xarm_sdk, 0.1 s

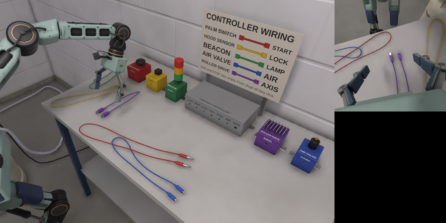R 508 212 103, -40 -18 -90, -40 92 -1, 138. Base. Camera 368 -691 755, 33 68 -65, 90 -43 0
arm.set_servo_cartesian([507.6, 212.3, 103.5, -179.5, -26.0, -156.4])
arm.set_gripper_position(850)
base.move(0.0, 0.0, 0.0)

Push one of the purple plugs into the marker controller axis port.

arm.set_servo_cartesian([506.3, 211.8, 90.5, -179.6, -26.0, -156.9])
arm.set_gripper_position(604)
